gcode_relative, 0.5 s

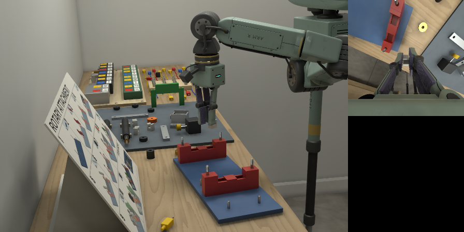R 632 173 104, 0 -1 -100, 34 -94 0, 13. Base. Camera 1058 1336 483, -26 -92 -29, -96 29 -5

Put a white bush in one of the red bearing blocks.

G91 G1 X29.0 Y45.6 Z-3.4 A0.3 B0.1 C-18.1 S8.8
